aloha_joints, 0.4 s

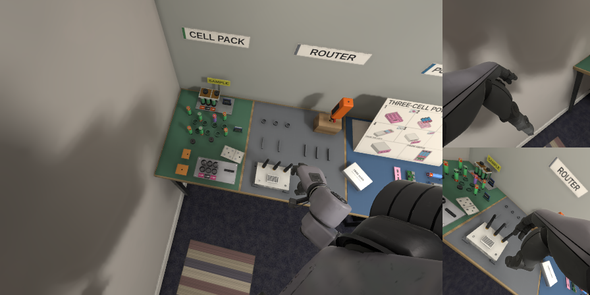R joints -58 1 132 -33 -52 61, 146 -341 213, 0 0 -100, 71 -71 0, 49, tips 15 15 124, 23 79 125, 5 79 125, -11 40 66, -27 38 59. L joints -63 8 141 -15 -35 49, 195 293 269, 22 -20 -96, -89 -45 -11, 96, tips 15 12 123, 26 -105 124, 5 -106 125, -16 -106 122, -40 -102 103. Torso joints 675. Base. Camera 202 -37 960, 27 -24 -93, -66 -75 0
[-1.102, 0.138, 2.464, -0.270, -0.605, 0.858, 1.00, 0.015, 0.012, 0.123, 0.026, -0.105, 0.124, 0.005, -0.106, 0.125, -0.016, -0.106, 0.122, -0.040, -0.102, 0.103, -1.018, 0.016, 2.310, -0.575, -0.899, 1.072, 0.52, 0.015, 0.015, 0.124, 0.023, 0.079, 0.125, 0.005, 0.079, 0.125, -0.011, 0.040, 0.066, -0.027, 0.038, 0.059, 0.675, 0.000, 0.000, 0.000]

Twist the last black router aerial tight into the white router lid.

done
